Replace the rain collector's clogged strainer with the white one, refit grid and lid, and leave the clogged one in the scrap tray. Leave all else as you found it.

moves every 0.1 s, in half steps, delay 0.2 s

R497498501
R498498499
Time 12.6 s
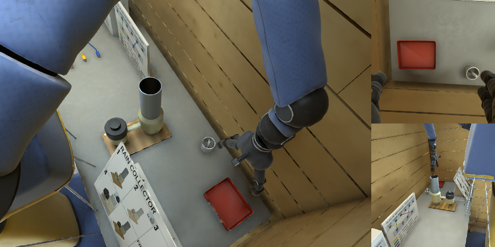C559 R561670308499600500449500586152t500408677i515590678m485590678e513504365

R499496497
B499501501
R501496498
R499498497 B499502501
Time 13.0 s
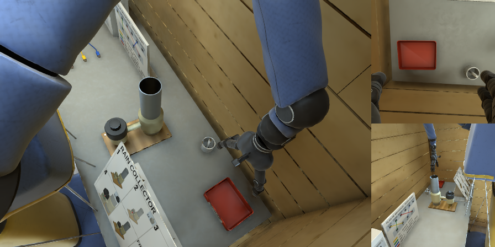C559 R561670308499600500449500586152t500408677i515590678m485590678e513504365

R502498494 B498502502
R502498494500502500500 B498502502
R503496493 B498503502
R506498492 B498503502
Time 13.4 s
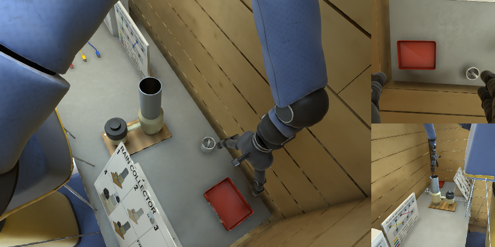C559 R561670308499600500449500586152t500408677i515590678m485590678e513504365

R506496492 B497503503
R505496489500502500500 B497504503
R506496487 B497505503
R508498486 B496505504
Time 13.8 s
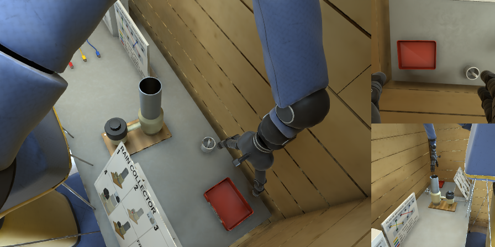C559 R561670308499600500449499586152t500408677i515590678m485590678e513504365

R510498487498502499500 B495505504
R511496485 B496505504
R510496483501502498500 B496505504
R512498484 B495506505
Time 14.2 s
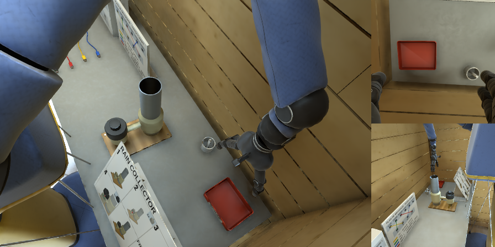C559 R561671308499600500449500586152t500408677i515590678m485590678e512505366

R513498482500502500500 B494507506
R513496482 B494507505
R512496479500502500500e527504480 B495507505
R514498480500504500500e528502478 B494507506
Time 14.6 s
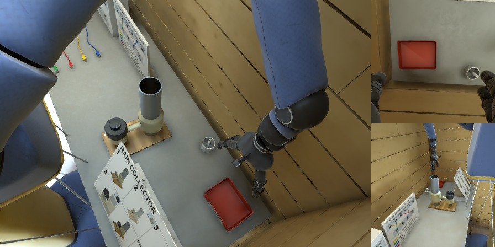C559 R561671308499600500449499586152t500408677i515590678m485590678e512505366

R517498479e526504479 B494507507
R516496477498502499500e525506481 B494508507
R519496476499502497500 B493509506
R519496476501504498500 B492509506
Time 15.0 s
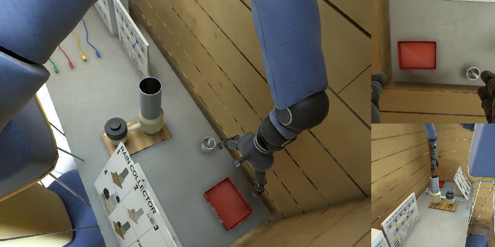C559 R561671307499600500449499586152t500408677i515590678m485590678e512505365

R515496474500504500500 B493509507
R519496472 B493509508
R523498474500502500500 B492509508
R521498473500504500500 B492509508
